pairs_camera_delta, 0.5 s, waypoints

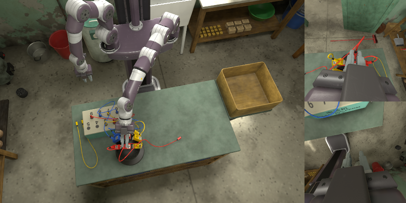R -411 -143 1371, -1 41 91, -98 18 -9, 26. L -145 226 1135, -5 95 31, -100 -6 0, 11. Base. Camera 1446, 1 -41 -91

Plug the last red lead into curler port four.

R: position x=+0 y=+0 z=+0 rotation rx=-0.1 ry=+0.0 rz=+0.0 | L: position x=-6 y=+3 z=+10 rotation rx=+0.1 ry=-0.4 rz=+0.2 grip=-11 | base forward=+0 left=+0 turn_left=+0.0
